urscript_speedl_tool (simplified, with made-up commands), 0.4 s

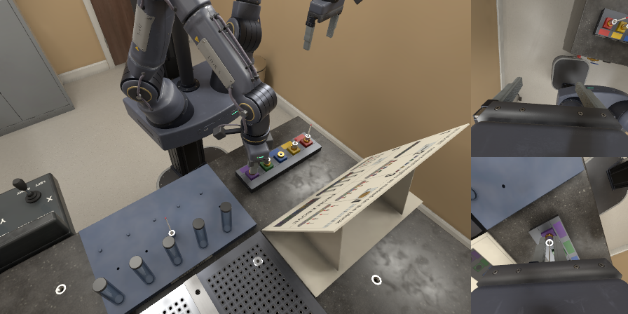R 45 600 470, 0 100 0, -20 0 98, 15. L 264 425 848, 0 100 0, -74 0 -67, 110. Base. Camera 664, 0 77 64, 100 0 0

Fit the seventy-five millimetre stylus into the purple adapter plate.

right: speedl(in_tool([0.000, 0.000, 0.001, 0.00, 0.00, 0.52]), a=5)
right: rq_move(187)
left: speedl(in_tool([0.000, 0.000, 0.000, 0.00, 0.00, 0.00]), a=5)
left: rq_move(0)
set_base([0.000, 0.000, 0.000])
